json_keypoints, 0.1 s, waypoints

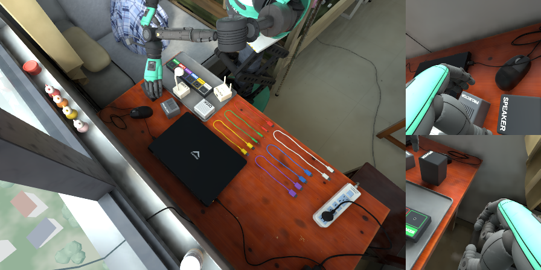R 463 -225 108, -9 36 -93, 97 25 1, 15, tips 17 26 106, 17 68 108, 6 44 74, -10 40 66, -21 39 60. L 608 78 124, 0 2 -100, -64 -77 -2, 81, tips 15 1 125, 21 -95 126, 4 -95 126, -13 -96 122, -28 -97 106. Base. Camera 695 702 878, -18 -37 -91, -86 51 -3
{"right": {"points": [474.0, -268.0, 218.9, 446.6, -229.0, 107.4, 480.0, -220.3, 107.6], "thumb": [17.2, 26.4, 106.1], "index": [17.2, 68.1, 107.8], "middle": [6.1, 43.9, 74.4], "ring": [-10.1, 40.1, 66.2], "little": [-21.1, 39.0, 59.7]}, "left": {"points": [607.4, 75.8, 244.0, 575.7, 39.0, 123.2, 640.2, 116.6, 124.8], "thumb": [15.2, 1.0, 124.8], "index": [21.1, -95.0, 125.6], "middle": [4.1, -94.7, 125.6], "ring": [-12.5, -96.0, 122.0], "little": [-27.9, -96.7, 106.3]}, "base": [0.0, 0.0, 0.000]}

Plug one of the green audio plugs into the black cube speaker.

{"right": {"points": [474.3, -268.4, 218.7, 447.0, -229.3, 107.2, 480.2, -220.6, 107.4], "index": [17.4, 67.6, 107.3], "middle": [6.0, 43.7, 73.7], "ring": [-10.4, 40.4, 65.3], "little": [-20.9, 38.9, 59.8]}, "left": {"points": [609.1, 49.3, 244.8, 570.1, 20.2, 124.0, 650.9, 80.6, 125.5], "thumb": [15.4, 1.3, 124.8], "index": [20.6, -94.5, 125.8], "middle": [4.1, -94.8, 125.6], "ring": [-12.6, -96.0, 122.0], "little": [-28.0, -96.8, 106.6]}, "base": [-0.2, 0.0, 0.000]}
